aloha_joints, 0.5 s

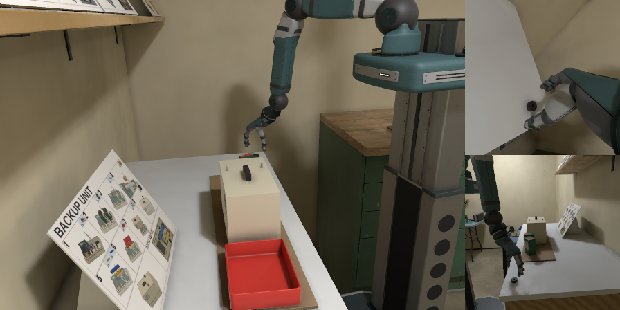R joints 58 76 95 -29 -2, 358 -459 62, -1 -2 -100, 55 -83 1, 81, tips 15 0 125, 21 94 127, 4 98 125. Torso joints 952. Camera 785 1007 587, -20 -92 -35, -97 23 -5
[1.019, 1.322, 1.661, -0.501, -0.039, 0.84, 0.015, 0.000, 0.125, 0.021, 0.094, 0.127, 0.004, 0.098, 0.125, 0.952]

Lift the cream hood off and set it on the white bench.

[0.849, 1.128, 1.980, -0.623, 0.021, 0.47, 0.015, 0.019, 0.125, 0.021, 0.078, 0.126, 0.004, 0.075, 0.125, 0.952]
